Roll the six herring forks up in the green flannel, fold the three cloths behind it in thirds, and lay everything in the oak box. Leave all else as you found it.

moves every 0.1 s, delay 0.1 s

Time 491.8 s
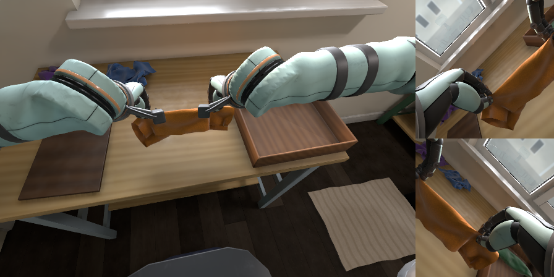C557 R509581325489599508478490597000t513536603i518547604m503547604e594536302 L470581318507599511513510401000t513463602i518452604m504454603e398556273

R499492501 L500492499500499500500
hold
hold
hold
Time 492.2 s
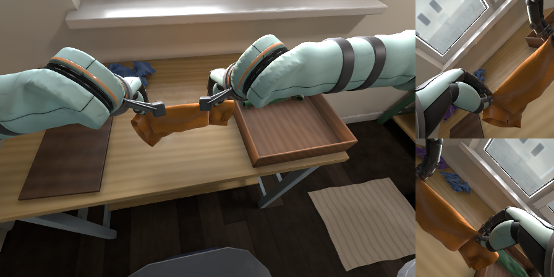C557 R509579326489599508476489596000t513536603i518547604m503547604e595534302 L470579318507599511514510402000t513463602i518452604m504454603e398553274

hold
hold
hold
hold
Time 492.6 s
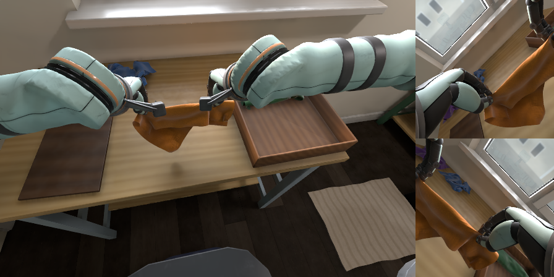C557 R509579326489599508476489596000t513536603i518547604m503547604e595534302 L470579318507599511514510402000t513463602i518452604m504454603e398553274

hold
hold
hold
hold
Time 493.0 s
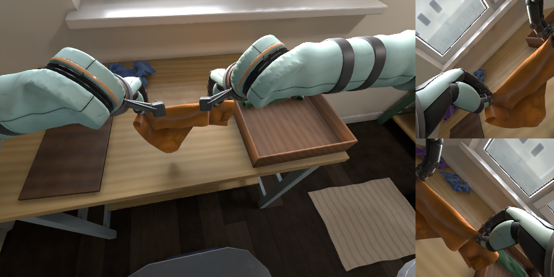C557 R509579326489599508476489596000t513536603i518547604m503547604e595534302 L470579318507599511514510402000t513463602i518452604m504454603e398553274

hold
hold
hold
hold
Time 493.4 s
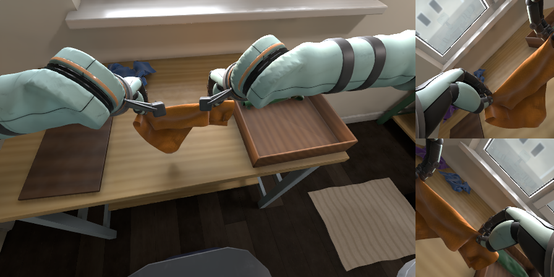C557 R509579326489599508476489596000t513536603i518547604m503547604e595534302 L470579318507599511514510402000t513463602i518452604m504454603e398553274

hold
hold
hold
hold
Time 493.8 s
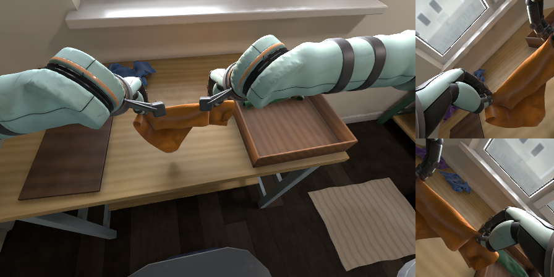C557 R509579326489599508476489596000t513536603i518547604m503547604e595534302 L470579318507599511514510402000t513463602i518452604m504454603e398553274

hold
hold
R500501503 L500500502
R499504507 L499503507
R498507512 L498507512
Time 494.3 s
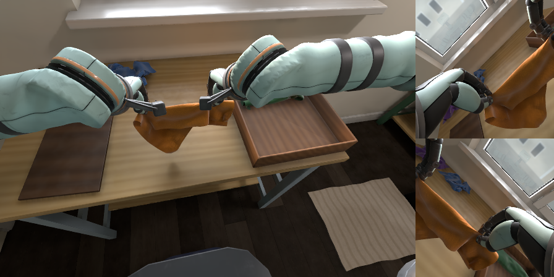C557 R509579328489599508476489596000t513536603i518547604m503547604e595535302 L470579320507599511514510402000t513463602i518452604m504454603e399554274

R497509515 L497510515
R497510516 L497511516
R497511516 L496511515
R497512515500500500500 L497511515
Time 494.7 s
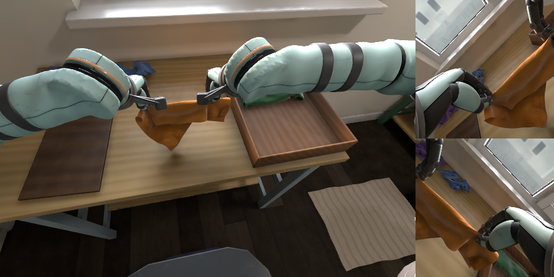C557 R508584334489599508476490596000t513536603i518547604m503547604e593538303 L468584326507599511514510402000t513463602i518452604m504454603e399558273

R497513515e494508503 L497512515
R497513515499500500500 L497514515499500500500
R497514515498500500500 L497515515498500499500
R497516515498500499500 L497516515498500499500
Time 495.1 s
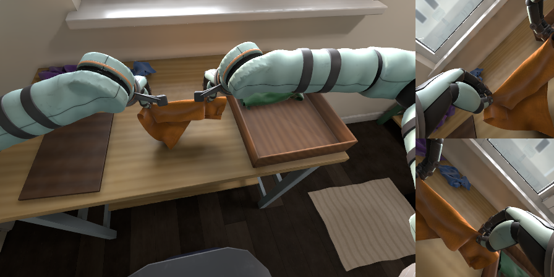C557 R506591342490599506475492597000t513536603i518547604m503547604e591542304 L467591334507599509514508401000t513463602i518452604m504454603e401563273

R497517515497500499500 L497516515498500500500
R497516514497500500500 L497516514497500500500
R497516514497500500500 L497516514497500499500
R498515514497500499500 L497515514497500499500
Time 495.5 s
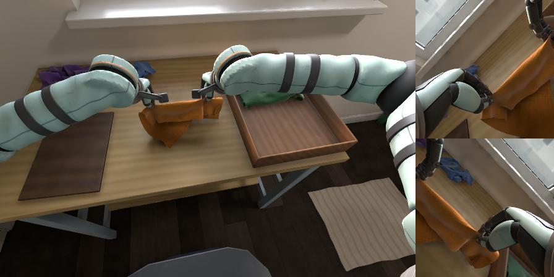C557 R505599348491600501475497597000t513536603i518547604m503547604e588547306 L466599341508600505514503401000t513463602i518452604m504454603e403566274

R497515514497500499500 L497515514497500499500
R497515515497500499500 L497515515497500500500
R497515515497500499500 L497515515497500500500
R498515514498500499500 L497514515498500499500
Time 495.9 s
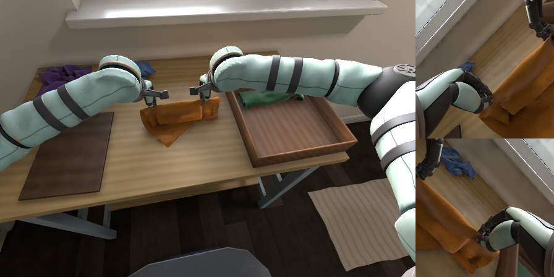C557 R504606355492600496475502597000t513536603i518547604m503547604e583551307 L464607347509600499514498401000t513463602i518452604m504454603e407569275

R498514514498500500500 L498514514498500499500
R497513513498500500500 L498513513498499500500
R497511511498500499500 L498511511498499500500
R498509509 L498508509498500500500
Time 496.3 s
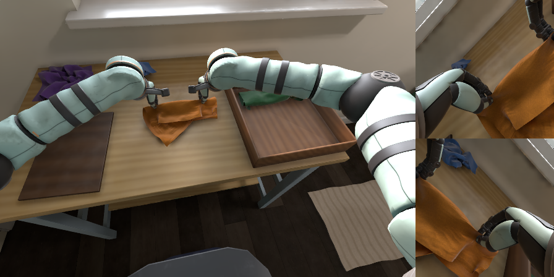C557 R503613362493599492475507597000t513536603i518547604m503547604e578555308 L463613354509599495515494401000t513463602i518452604m504454603e411571277

R499506507499500500500 L498506507
R499504505499500500500 L499504504500500500500
R499502503 L500502502
L500500501500500500500
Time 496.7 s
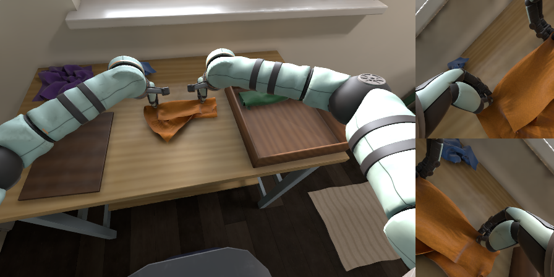C557 R502617365494599489475509597000t513536603i518547604m503547604e574557308 L463617357509599493514492401000t513463602i518452604m504454603e414571278

L500499499
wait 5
L500498499
hold
R500498500t501503499i500496499m501499500
Rt500496501i500501500m501503501
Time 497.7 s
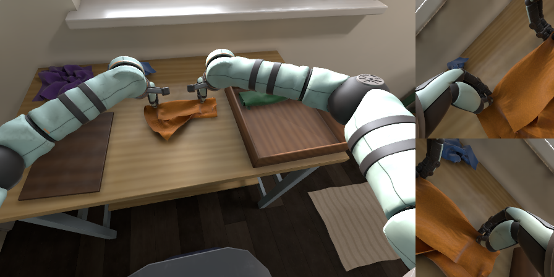C557 R502617365494599490475508597000t513536603i518547604m503547604e574558308 L463617357509599493514492401000t513463602i518452604m504454603e415572278

Rt500491502i500505501m500505501
R500498499t500490502m500505501
hold
Rt500497500
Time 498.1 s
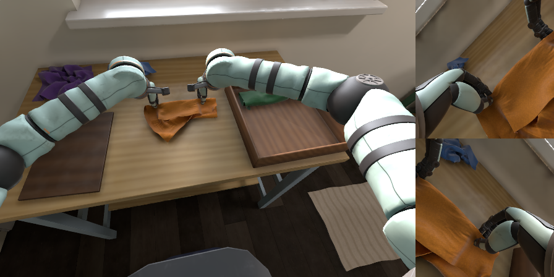C557 R502617366494599490475508597011t513528604i518551605m503552605e574558308 L463617357509599493514492401000t513463602i518452604m504454603e415572278

hold
Rt500499500i500502500m500502500
Rt500498500
R500498499i500502500m500502500
hold
Rt500498500i500502500m500502500
R500497499t500498500i500502500m500502500
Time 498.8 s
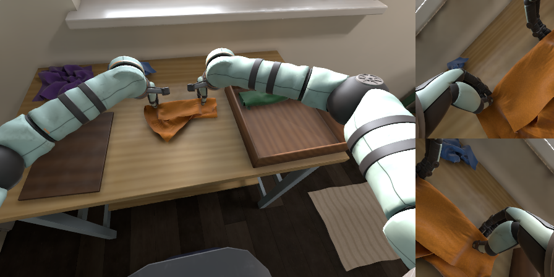C557 R502617366494599490475508597017t513524604i518554605m504554606e574557308 L463617357509599493514492401000t513463602i518452604m504454603e415572278

Ri500502500
hold
Rt500498500i500502500m500502500
R500497498t500498500
R500495497t500498500i500502500m500502500
R498491496502500501500t500498500i500502500m500502500
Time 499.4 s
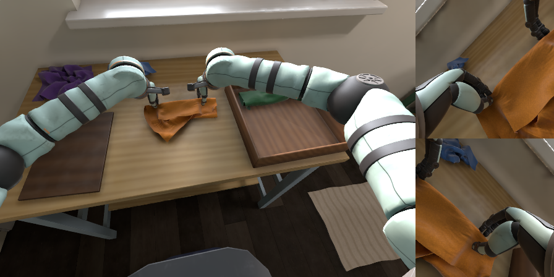C557 R502616366494599490475508597023t513522604i518557605m504557606e574557308 L463617357509599493514492401000t513463602i518452604m504454603e415572278

R497487494505500501500t500498500i500502500
R496486492506500501500t500497500i500502500m500502500
R495487492505500501500i500502500m500502500
R495490493t500497500i500502500m500503500
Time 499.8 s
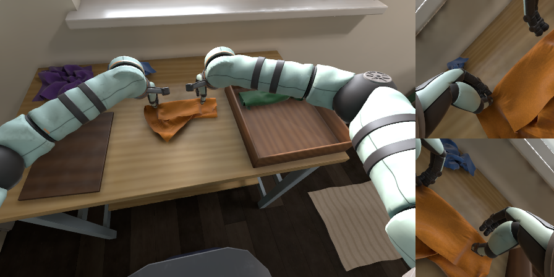C557 R501612364492600496475502597027t513520604i518560605m503559606e576556308 L463617357509599493514492401000t513463602i518452604m504454603e415572278

R495493494501498500500i500502500
R495495494500495499500t500496500i500503500m500503500
R495496495500493499500t500498500i500502500
R494496495501490498500t500495500i500504500m500504500
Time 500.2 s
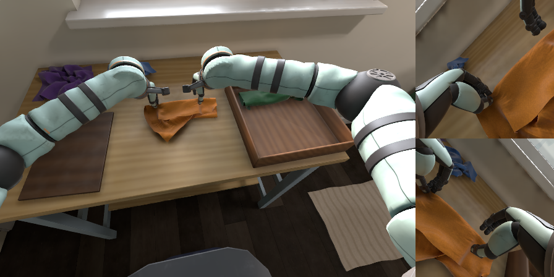C557 R499609362493600498472500596032t512517604i518562605m503562606e576555308 L463617357509599493514492401000t513463602i518452604m504454603e415572278

R494497495501488497500t500498500i500502500m500502500
R494497495501486497500t500494500i500506500m500505500e496497501
R494497496502485497500t500498500i500502500m500502500e497497501
R495497496502487498500t500495500i500505500m500505500
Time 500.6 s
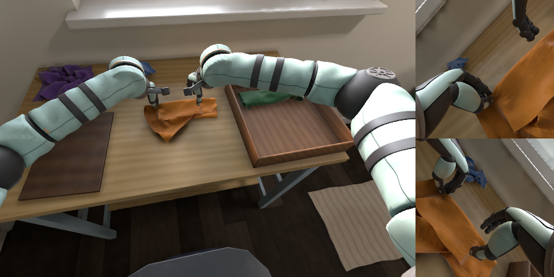C557 R496609360497600498455500589040t512513604i518566605m503566606e575554309 L463617357509599493514492401000t513463602i518452604m504454603e415572278

R496498497501490498500
R498498498501495499500
hold
hold
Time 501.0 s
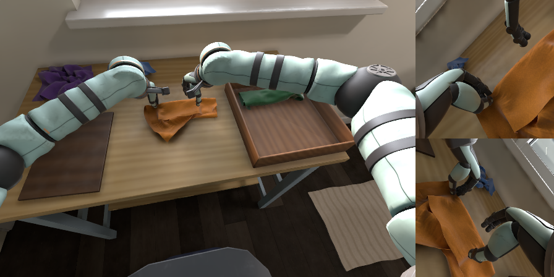C557 R494608359500600500443500582048t512509604i518570606m503570606e575553309 L463617357509599493514492401000t513463602i518452604m504454603e415572278

hold
R499499492499496501500t501504500i500499500m500499499
R496499484498493503500t501508500i500496500m500497499
R494499478496490504500t500505500i500495500m500495500
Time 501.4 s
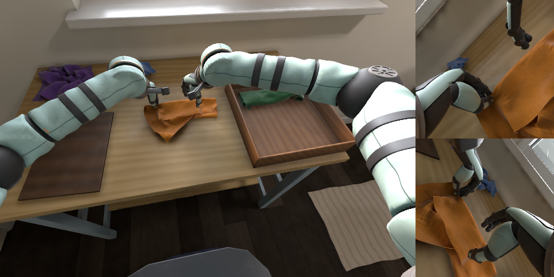C557 R494608357499600499439500579047t512510604i518570606m503570605e576553309 L463617357509599493514492401000t513463602i518452604m504454603e415572278

R493500474495488505500t500505500m500495500
R493501474495488505500i500495500m500495500
R493501477496489504500t500501500i500498500m500499500
R493504480496491503500t500505499i500496499m500499499
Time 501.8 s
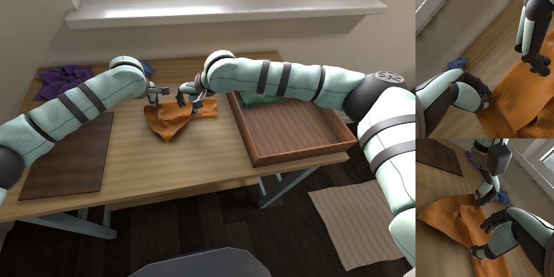C557 R490609347493599492427500568036t513515604i518564606m503564605e579555308 L463617357509599493514492401000t513463602i518452604m504454603e415572278

R493507482496493503500t500502500i500497500m500497500
R495509487497495503500t500503500i500497500m500498500
R497511492498497502500t500500501i500499500
R499511495t500501500i500499500
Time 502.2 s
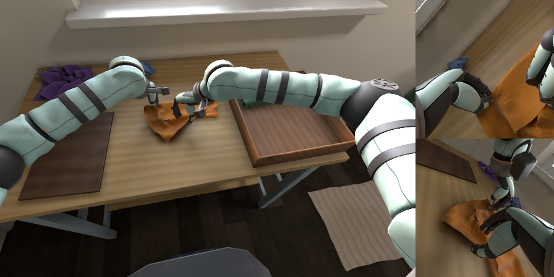C557 R488613340490599486420500561031t513518604i518561605m503562605e580559307 L463617357509599493514492401000t513463602i518452604m504454603e415572278

R500510497t500506499i500496499m500498500
R500507499t500500499i500500501
R500504499t500499500i500501500
R500502499
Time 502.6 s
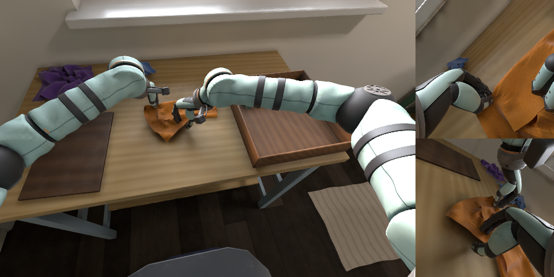C557 R488617339489598486420500560027t513521604i518559605m503561605e579562306 L463617357509599493514492401000t513463602i518452604m504454603e415572278

hold
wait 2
Rt500504500i500496500m500496500
hold
Rt500504500i500496500m500496500
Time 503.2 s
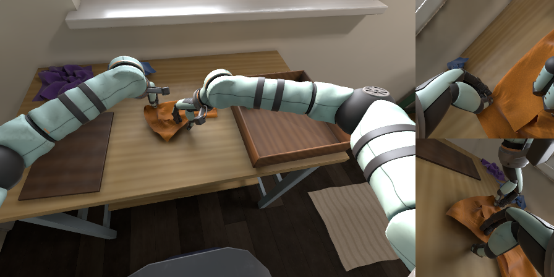C557 R488618340489598486420500560026t513520604i518559605m503559605e579562306 L463617357509599493514492401000t513463602i518452604m504454603e415572278

Rt500504500i500496500m500496500
Rt500504500i500496500m500496500
Ri500496500m500496500
Rt500503500i500495500m500495500
Rt500504500i500495500m500495500
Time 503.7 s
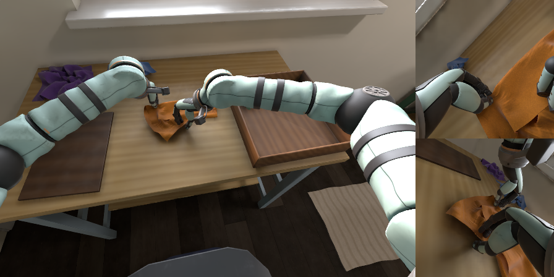C557 R488618340489598486420500560016t513525604i518554605m504553605e579562306 L463617357509599493514492401000t513463602i518452604m504454603e415572278

Ri500495500m500495500
Rt500504500i500495500m500495500
Rt500504500i500495500m500495500
Rt500504500i500495500m500495500
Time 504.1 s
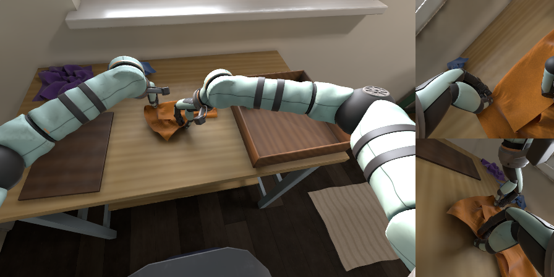C557 R488618340489598486420500560007t513529604i518548605m504548605e579562306 L463617357509599493514492401000t513463602i518452604m504454603e415572278

Rt500504500i500495500m500495500
Rt500504500i500495499m500495500
Rt500505500i500494499m500495500
Ri500494498m500495499
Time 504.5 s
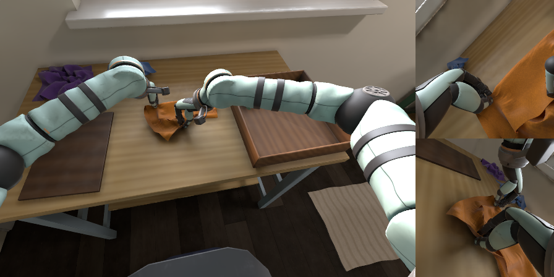C557 R488618340489598486420500560000t513531605i518544606m503543606e579562306 L463617357509599493514492401000t513463602i518452604m504454603e415572278

Rt500505499i499497500m500498499
Rt500510497i499494498m500496498
Rt501515494i498491496m501495497
Rt501517494i499490496m501494497
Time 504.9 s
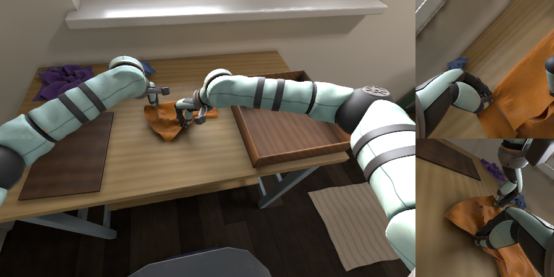C557 R488618340489598486420500560000t513532606i518542605m503541606e579562306 L463617357509599493514492401000t513463602i518452604m504454603e415572278

hold
hold
hold
Rm500494497
hold
hold
hold
Ri498490496
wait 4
R500497496501503501500
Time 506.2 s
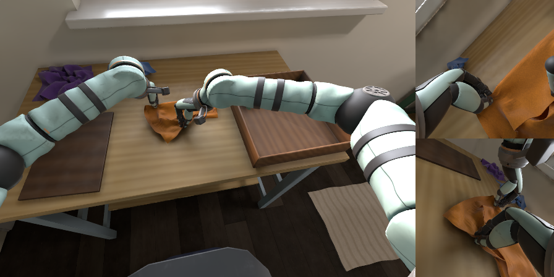C557 R488618340489598486420500560000t513533605i520541605m503539605e579562306 L463617357509599493514492401000t513463602i518452604m504454603e415572278

R500495493502506502500
R499493490503509503500
R499493487504512504500
R498494486504513504500
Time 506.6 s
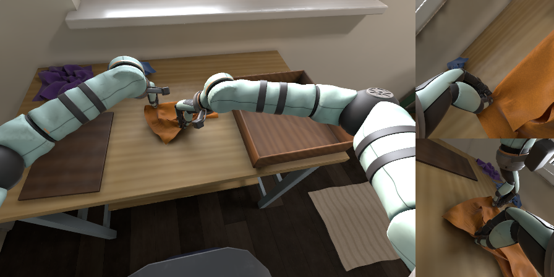C557 R487617337486598490426496567000t513533605i520540605m503539605e581563305 L463617357509599493514492401000t513463602i518452604m504454603e415572278

R498496486505513504500
R497498486505513504500
R497499486505513504500e497517495
R496501486506513504500
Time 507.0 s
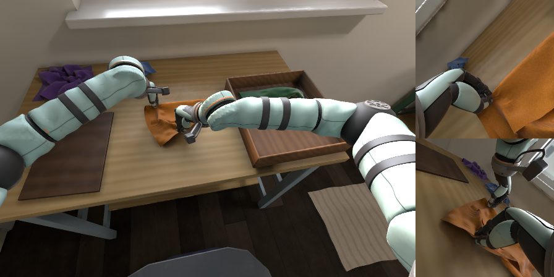C557 R486615332478598500441487579000t513533605i520540605m503539605e583569303 L463617357509599493514492401000t513463602i518452604m504454603e415572278

R496502487506513503500
R496502489504511502500
R497501492503507502500
R499500496502504501500
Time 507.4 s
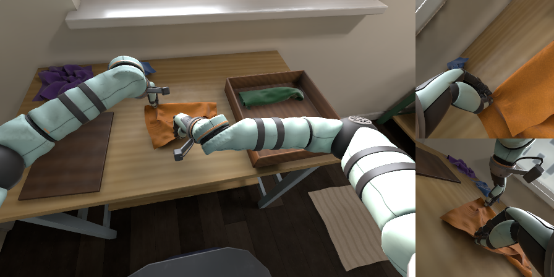C557 R485616327475596512457478588000t513533605i520540605m503539605e581578300 L463617357509599493514492401000t513463602i518452604m504454603e415572278

hold
R500499499
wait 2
Rt500509496i497496498m500501499
Rt500497499i498507501m500511501
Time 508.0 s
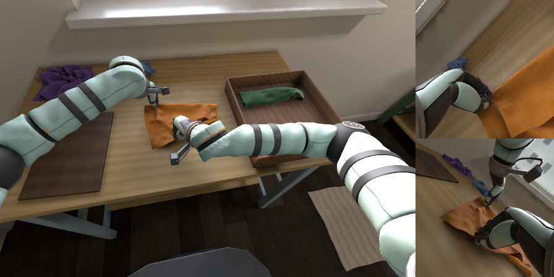C557 R484617327475596514461476589000t513533605i520540605m503539605e580580299 L463617357509599493514492401000t513463602i518452604m504454603e415572278

Rt500489500i498516501m500516501
Rt501488500i500518501m500515500
Rt501489500i499516500m500512500
Rt500495500i500507499m500506500
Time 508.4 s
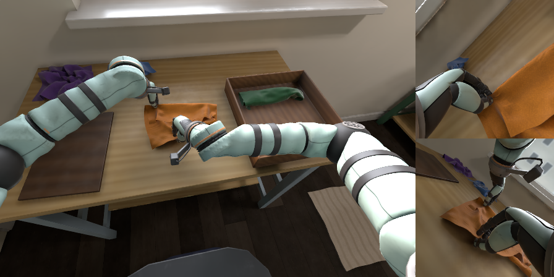C557 R484617327475596514460476589013t513526605i518551606m503552606e580580299 L463617357509599493514492401000t513463602i518452604m504454603e415572278

hold
hold
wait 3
R500489498497500499500
R500480499493500497500t500499500i500501500
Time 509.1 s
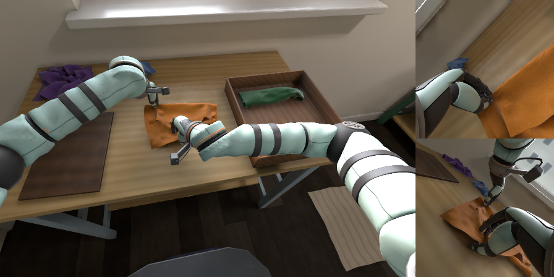C557 R484617327475596514460476589024t513521605i518558605m503558606e580580299 L463617357509599493514492401000t513463602i518452604m504454603e415572278

R502478502492501496500
R505480507493502496500e497477510
R513483517494506496500
R521487527495510496500
